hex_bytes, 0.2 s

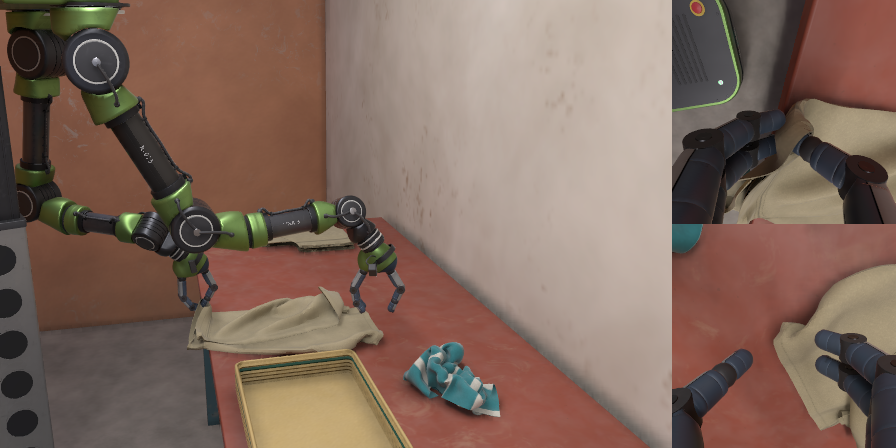R 94 633 1503, 0 100 0, -99 0 10, 50, tips 0 -34 146, 12 33 147, -12 33 147. L -348 695 1653, 19 98 -1, 91 -17 38, 0, tips 0 5 142, 12 -8 145, -12 -8 145. Base. Camera 1539, 0 28 96, 100 0 0

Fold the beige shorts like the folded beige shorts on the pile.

7FE8008BC800800800990800800800800800800800800800800800800800800800FFC800800800800800800800800800800800800
